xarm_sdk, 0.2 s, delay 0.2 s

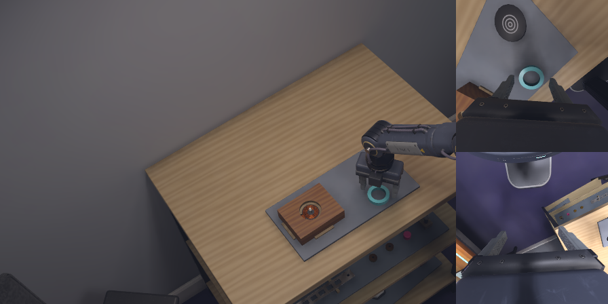R 377 9 252, 0 0 -100, 0 100 0, 110. L 464 464 45, 0 0 -100, -50 -87 0, 74. Camera -468 697 1563, 60 8 -80, -10 -98 -18
right.set_servo_cartesian([377.1, 8.7, 252.3, -180.0, -0.1, 180.0])
right.set_gripper_position(850)
left.set_servo_cartesian([464.3, 463.6, 45.2, -179.8, 0.1, -30.1])
left.set_gripper_position(570)

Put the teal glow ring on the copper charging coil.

right.set_servo_cartesian([377.3, 8.7, 252.3, -180.0, 0.0, 180.0])
left.set_servo_cartesian([465.5, 463.1, 31.7, -179.8, 0.1, -30.1])
